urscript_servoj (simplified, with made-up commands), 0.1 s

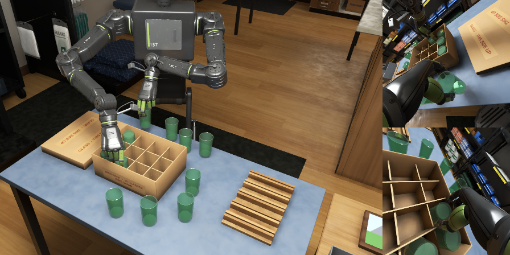R joints 72 34 -84 77 -124 49 -143, 634 -156 102, 0 4 -100, 96 27 1, 32, tips 15 14 124, 15 77 125, 6 45 63, -10 43 56, -22 42 51. L joints 72 4 -100 122 33 -100 102, 322 -88 120, -1 1 -100, -97 24 1, 48, tips 15 -15 124, 25 -79 126, 6 -78 125, -10 -40 60, -21 -41 55. Torso joints 465. Base. Camera 1606 72 981, -80 3 -60, 2 100 3
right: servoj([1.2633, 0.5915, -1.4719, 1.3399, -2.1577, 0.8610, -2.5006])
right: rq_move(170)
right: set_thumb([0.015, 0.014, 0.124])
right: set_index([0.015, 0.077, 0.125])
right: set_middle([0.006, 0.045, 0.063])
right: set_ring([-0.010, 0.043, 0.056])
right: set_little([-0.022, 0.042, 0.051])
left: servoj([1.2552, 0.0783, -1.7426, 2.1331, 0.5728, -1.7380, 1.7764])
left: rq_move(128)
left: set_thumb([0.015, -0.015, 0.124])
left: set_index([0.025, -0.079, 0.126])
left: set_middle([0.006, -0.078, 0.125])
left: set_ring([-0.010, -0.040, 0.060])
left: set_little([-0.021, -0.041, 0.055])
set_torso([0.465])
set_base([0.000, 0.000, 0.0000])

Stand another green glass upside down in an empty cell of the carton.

right: servoj([1.2656, 0.5907, -1.4716, 1.3379, -2.1535, 0.8634, -2.5032])
right: rq_move(163)
right: set_thumb([0.016, 0.013, 0.124])
right: set_index([0.016, 0.079, 0.125])
right: set_middle([0.007, 0.044, 0.063])
right: set_ring([-0.011, 0.043, 0.056])
right: set_little([-0.021, 0.042, 0.050])
left: servoj([1.3554, 0.0622, -1.6197, 2.1827, 0.7285, -1.8127, 1.7667])
left: rq_move(168)
left: set_thumb([0.017, -0.042, 0.118])
left: set_index([0.023, -0.064, 0.123])
left: set_middle([0.006, -0.065, 0.122])
left: set_ring([-0.010, -0.041, 0.058])
left: set_little([-0.021, -0.041, 0.054])
set_torso([0.464])
set_base([0.000, 0.000, 0.0003])
